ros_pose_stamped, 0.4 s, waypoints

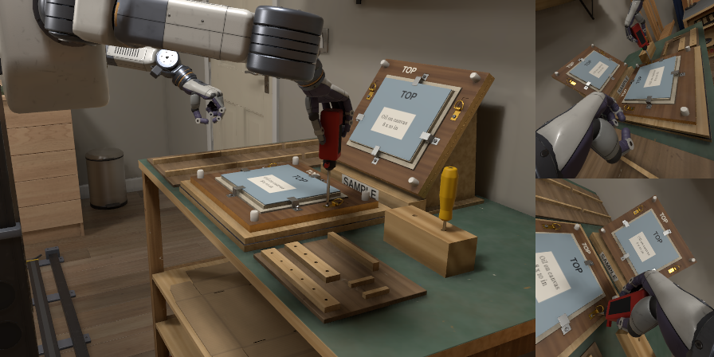R 570 -161 211, 8 -11 -99, 89 45 2, 35, tips 6 20 124, 22 67 124, 5 72 125, -12 76 121, -27 68 110. L 469 270 161, 9 -24 -97, -63 74 -24, 5, tips 17 -33 106, 18 -61 108, 6 -43 74, -9 -40 65, -22 -39 59. Base. Camera -80 -1177 493, 43 85 -30, 89 -45 0
right_pose: {position: {x: 0.5697, y: -0.1611, z: 0.2106}, orientation: {x: 0.522, y: 0.850, z: -0.026, w: 0.064}}
right_gripper: {position: 0.0352}
right_thumb: {thumb_x: 0.0064, thumb_y: 0.0196, thumb_z: 0.1239}
right_index: {index_x: 0.0218, index_y: 0.0674, index_z: 0.1242}
right_middle: {middle_x: 0.0053, middle_y: 0.0724, middle_z: 0.1248}
right_ring: {ring_x: -0.0125, ring_y: 0.0760, ring_z: 0.1214}
right_little: {little_x: -0.0274, little_y: 0.0683, little_z: 0.1096}
left_pose: {position: {x: 0.4687, y: 0.2700, z: 0.1614}, orientation: {x: -0.339, y: 0.932, z: -0.128, w: 0.004}}
left_gripper: {position: 0.0046}
left_thumb: {thumb_x: 0.0171, thumb_y: -0.0326, thumb_z: 0.1063}
left_index: {index_x: 0.0179, index_y: -0.0613, index_z: 0.1081}
left_middle: {middle_x: 0.0061, middle_y: -0.0432, middle_z: 0.0737}
left_ring: {ring_x: -0.0095, ring_y: -0.0402, ring_z: 0.0654}
left_little: {little_x: -0.0217, little_y: -0.0393, little_z: 0.0592}
base: {forward: 0.0000, left: 0.0000, turn_left: 0.000}

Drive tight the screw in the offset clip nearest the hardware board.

right_pose: {position: {x: 0.5698, y: -0.1617, z: 0.2066}, orientation: {x: 0.537, y: 0.841, z: -0.025, w: 0.061}}
right_gripper: {position: 0.0197}
right_thumb: {thumb_x: 0.0284, thumb_y: 0.0703, thumb_z: 0.1001}
right_index: {index_x: 0.0205, index_y: 0.0460, index_z: 0.1161}
right_middle: {middle_x: 0.0050, middle_y: 0.0581, middle_z: 0.1204}
right_ring: {ring_x: -0.0121, ring_y: 0.0652, ring_z: 0.1193}
right_little: {little_x: -0.0273, little_y: 0.0682, little_z: 0.1096}
left_pose: {position: {x: 0.4687, y: 0.2701, z: 0.1603}, orientation: {x: -0.343, y: 0.931, z: -0.128, w: 0.005}}
left_gripper: {position: 0.0047}
left_thumb: {thumb_x: 0.0172, thumb_y: -0.0328, thumb_z: 0.1062}
left_index: {index_x: 0.0179, index_y: -0.0606, index_z: 0.1081}
left_middle: {middle_x: 0.0059, middle_y: -0.0432, middle_z: 0.0728}
left_ring: {ring_x: -0.0095, ring_y: -0.0402, ring_z: 0.0655}
left_little: {little_x: -0.0212, little_y: -0.0394, little_z: 0.0587}
base: {forward: 0.0000, left: -0.0008, turn_left: 0.000}
